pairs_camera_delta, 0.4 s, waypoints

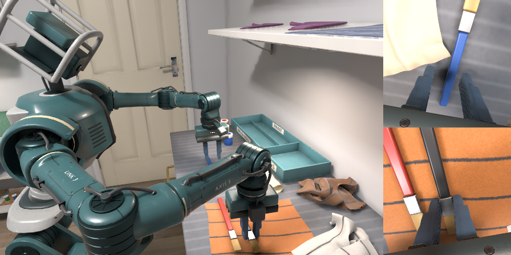R 145 258 603, 8 92 40, 99 -12 9, 17. L 78 106 898, 9 92 38, -99 13 -8, 34. Base. Camera 498, -7 -92 -39

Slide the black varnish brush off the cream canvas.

R: position x=+0 y=-1 z=+0 rotation rx=+0.3 ry=+0.0 rz=-0.1 grip=+15 | L: position x=-7 y=+20 z=+3 rotation rx=+0.2 ry=-0.5 rz=+0.4 | base forward=+0 left=+0 turn_left=+0.0
